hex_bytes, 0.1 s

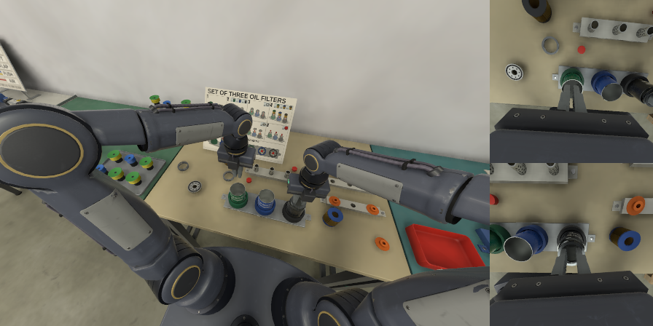R 185 512 259, 0 100 0, 99 0 -16, 17. L -25 469 343, 0 100 0, 97 0 -26, 5. Base. Camera 621, 0 77 64, 100 0 0

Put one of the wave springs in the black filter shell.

8047FC87C800800800D31800800800800800800EE1800800800
